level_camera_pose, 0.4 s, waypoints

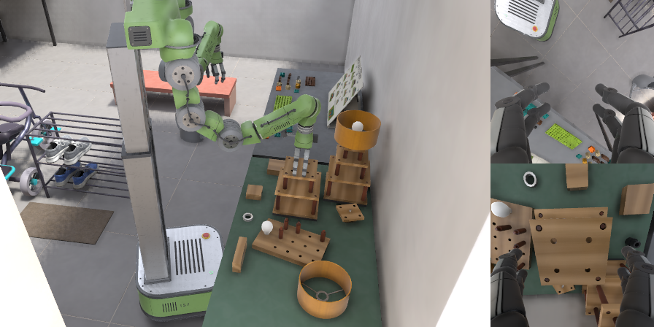R 235 1006 1384, -1 100 0, 20 0 98, 126, tips 18 -83 142, 18 82 142, -18 81 142, -18 -82 142. L -148 963 2072, 0 100 0, -53 0 85, 69, tips 18 43 147, 18 -43 147, -18 -43 146, -18 43 147. Base. Camera 1228, 1 59 81, 100 -1 0
R559751596499600500520500598126t500500500i500500500m500500500r500500500 L463741768500600500447500585069t500500500i500500500m500500500r500500500 B500500500

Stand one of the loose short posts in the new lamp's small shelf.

R559751596499600500518500598125t500516504i500489504m500489504r500511504 L463741768500600500447500585070i500500499r500499499
